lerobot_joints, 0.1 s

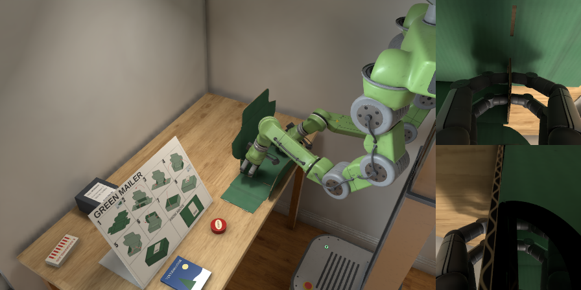R joints -21 -36 34 99 143 72 94, 461 -117 25, 64 -2 -77, 0 100 -3, 6, tips 18 -12 128, 18 10 127, -18 8 127, -18 -13 128. L joints -14 -21 45 81 141 109 69, 487 118 35, 29 1 -96, -2 100 0, 0, tips 19 8 130, 18 -6 129, -18 -7 128, -18 8 129. Torso joints 716. Base. Camera 6 1088 1042, 42 -65 -63, -84 -54 -1
{"right_j1.pos": -21.2, "right_j2.pos": -36.1, "right_j3.pos": 34.4, "right_j4.pos": 98.7, "right_j5.pos": 143.5, "right_j6.pos": 71.7, "right_j7.pos": 94.0, "right_grip.pos": 4, "right_thumb_x.pos": 18.4, "right_thumb_y.pos": -11.8, "right_thumb_z.pos": 128.5, "right_index_x.pos": 18.4, "right_index_y.pos": 9.8, "right_index_z.pos": 127.1, "right_middle_x.pos": -18.4, "right_middle_y.pos": 8.3, "right_middle_z.pos": 127.1, "right_ring_x.pos": -18.4, "right_ring_y.pos": -13.3, "right_ring_z.pos": 128.3, "left_j1.pos": -13.7, "left_j2.pos": -20.6, "left_j3.pos": 45.1, "left_j4.pos": 81.3, "left_j5.pos": 140.5, "left_j6.pos": 109.1, "left_j7.pos": 69.3, "left_grip.pos": 0, "left_thumb_x.pos": 18.9, "left_thumb_y.pos": 8.4, "left_thumb_z.pos": 129.6, "left_index_x.pos": 18.4, "left_index_y.pos": -5.9, "left_index_z.pos": 129.3, "left_middle_x.pos": -18.4, "left_middle_y.pos": -6.5, "left_middle_z.pos": 128.3, "left_ring_x.pos": -18.4, "left_ring_y.pos": 8.4, "left_ring_z.pos": 128.9, "t1.pos": 715.7, "forward.pos": 0.0, "left.pos": 0.0, "turn_left.pos": 0.0}

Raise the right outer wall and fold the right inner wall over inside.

{"right_j1.pos": -22.2, "right_j2.pos": -35.9, "right_j3.pos": 30.7, "right_j4.pos": 97.7, "right_j5.pos": 142.0, "right_j6.pos": 63.6, "right_j7.pos": 100.8, "right_grip.pos": 0, "right_thumb_x.pos": 18.4, "right_thumb_y.pos": -8.0, "right_thumb_z.pos": 127.0, "right_index_x.pos": 18.4, "right_index_y.pos": 7.6, "right_index_z.pos": 126.5, "right_middle_x.pos": -18.4, "right_middle_y.pos": 5.6, "right_middle_z.pos": 126.4, "right_ring_x.pos": -18.4, "right_ring_y.pos": -5.3, "right_ring_z.pos": 125.7, "left_j1.pos": -13.7, "left_j2.pos": -20.5, "left_j3.pos": 45.8, "left_j4.pos": 81.5, "left_j5.pos": 139.9, "left_j6.pos": 110.0, "left_j7.pos": 68.6, "left_grip.pos": 0, "left_thumb_x.pos": 18.9, "left_thumb_y.pos": 6.4, "left_thumb_z.pos": 128.6, "left_index_x.pos": 18.4, "left_index_y.pos": -0.9, "left_index_z.pos": 127.3, "left_middle_x.pos": -18.4, "left_middle_y.pos": -0.5, "left_middle_z.pos": 124.3, "left_ring_x.pos": -18.4, "left_ring_y.pos": 1.4, "left_ring_z.pos": 124.9, "t1.pos": 714.5, "forward.pos": 0.0, "left.pos": -0.1, "turn_left.pos": 0.0}
